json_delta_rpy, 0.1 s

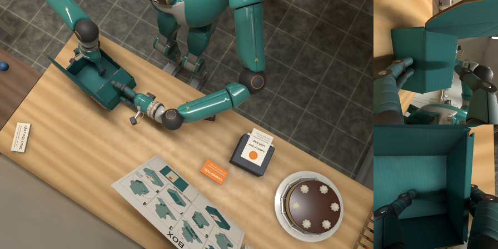R 464 -118 26, 20 -16 -97, -12 -98 14, 80, tips 0 -48 145, 12 49 146, -12 49 146. L 492 66 100, 4 -97 -23, -3 -23 97, 83, tips 0 47 146, 12 -53 148, -12 -53 147. Base. Camera 636 465 1105, -17 -13 -98, -57 82 -1

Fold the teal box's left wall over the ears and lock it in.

{"right": {"grip": 0.75}, "left": {"position": {"x": -0.5, "y": -0.1, "z": -2.8}, "rotation": {"roll": 0.4, "pitch": 0.0, "yaw": 0.3}, "grip": 0.60, "thumb": {"thumb_x": 0.0, "thumb_y": -1.9, "thumb_z": 0.0}, "index": {"index_x": 0.0, "index_y": 1.7, "index_z": 0.1}, "middle": {"middle_x": 0.0, "middle_y": 1.9, "middle_z": 0.1}}}
